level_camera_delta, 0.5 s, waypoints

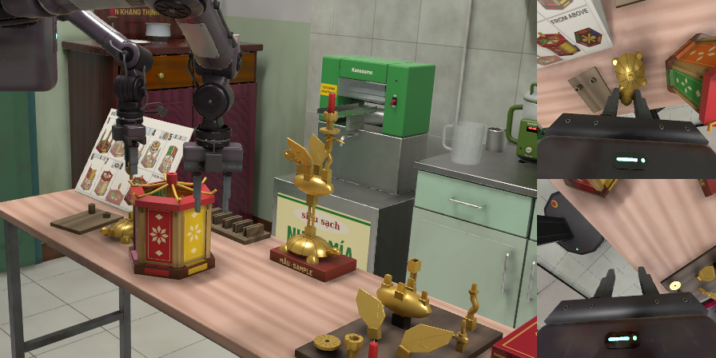R -93 403 1262, 0 100 0, 99 0 13, 42. L -336 455 1712, 1 100 0, 46 0 -89, 25. Base. Camera 1392, 1 26 96, 100 -4 0

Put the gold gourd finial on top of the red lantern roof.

R500500499 L593418363500500501475 B500500500
